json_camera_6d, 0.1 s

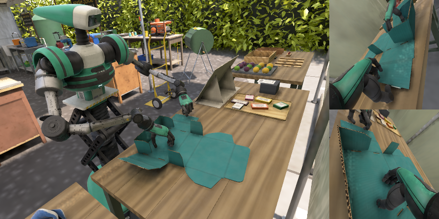R -10 176 971, 9 89 45, 97 -19 16, 53, tips 12 10 124, 21 78 125, 4 79 125, -13 84 122, -27 86 109. L 137 42 1212, 22 94 25, -10 -23 97, 29, tips 21 -17 107, 16 -78 108, 6 -44 74, -10 -40 66, -22 -39 60. Base. Camera 618, -9 -88 -46
{"right": {"position": [-0.010, 0.176, 0.971], "rotation": [-0.231, -0.422, 0.877, 0.968, -0.187, 0.165], "gripper": 0.053, "thumb": [0.012, 0.010, 0.124], "index": [0.021, 0.078, 0.125], "middle": [0.004, 0.079, 0.125], "ring": [-0.013, 0.084, 0.122], "little": [-0.027, 0.086, 0.109]}, "left": {"position": [0.137, 0.042, 1.212], "rotation": [-0.971, 0.236, -0.046, -0.102, -0.228, 0.968], "gripper": 0.029, "thumb": [0.021, -0.017, 0.107], "index": [0.016, -0.078, 0.108], "middle": [0.006, -0.044, 0.074], "ring": [-0.010, -0.040, 0.066], "little": [-0.022, -0.039, 0.060]}, "base": [0.000, 0.000, 0.000]}

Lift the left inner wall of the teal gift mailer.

{"right": {"position": [-0.011, 0.187, 0.976], "rotation": [-0.227, -0.425, 0.876, 0.970, -0.179, 0.164], "gripper": 0.056, "thumb": [0.016, 0.012, 0.125], "index": [0.021, 0.082, 0.125], "middle": [0.004, 0.082, 0.126], "ring": [-0.013, 0.084, 0.122], "little": [-0.027, 0.086, 0.109]}, "left": {"position": [0.166, 0.044, 1.204], "rotation": [-0.964, 0.251, -0.085, -0.168, -0.333, 0.928], "gripper": 0.029, "thumb": [0.016, -0.017, 0.107], "index": [0.016, -0.078, 0.109], "middle": [0.006, -0.044, 0.075], "ring": [-0.010, -0.040, 0.066], "little": [-0.021, -0.039, 0.060]}, "base": [0.000, 0.000, 0.000]}
